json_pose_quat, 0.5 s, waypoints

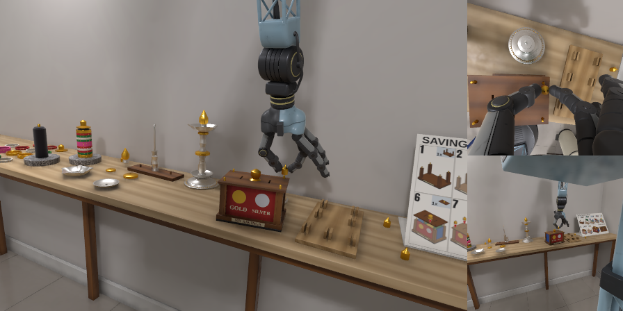R 652 -413 157, 28 -15 -95, -20 -98 9, 13, tips 0 -19 175, 30 106 170, 0 17 178, -30 107 170. Base. Camera -143 -328 363, 97 7 -23, 9 -99 6
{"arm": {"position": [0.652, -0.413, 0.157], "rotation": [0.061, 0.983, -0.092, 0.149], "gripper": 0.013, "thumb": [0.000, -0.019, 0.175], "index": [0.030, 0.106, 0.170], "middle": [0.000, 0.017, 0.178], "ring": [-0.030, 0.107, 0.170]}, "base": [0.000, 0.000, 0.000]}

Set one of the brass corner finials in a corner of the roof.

{"arm": {"position": [0.662, -0.414, 0.145], "rotation": [0.064, 0.983, -0.092, 0.145], "gripper": 0.000, "thumb": [0.000, -0.016, 0.174], "middle": [0.000, 0.012, 0.176]}}
